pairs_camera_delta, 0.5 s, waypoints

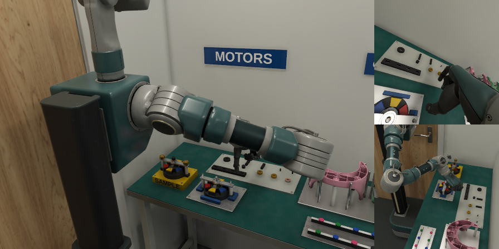R 215 150 1166, 4 91 42, 72 -32 61, 42, tips 15 4 124, 16 79 111, 6 44 74, -10 40 66, -22 39 60. Base. Camera 737, -7 -91 -41

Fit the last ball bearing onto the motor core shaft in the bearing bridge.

position x=+110 y=+4 z=+24 rotation rx=+1.7 ry=+24.6 rz=+9.2 grip=-21 thumb thumb_x=+1 thumb_y=+15 thumb_z=-16 index index_x=+1 index_y=-8 index_z=-4 middle middle_x=+0 middle_y=+0 middle_z=-1 ring ring_x=+0 ring_y=+0 ring_z=+0 little little_x=+0 little_y=+0 little_z=+0 | base forward=+0 left=+0 turn_left=+0.0
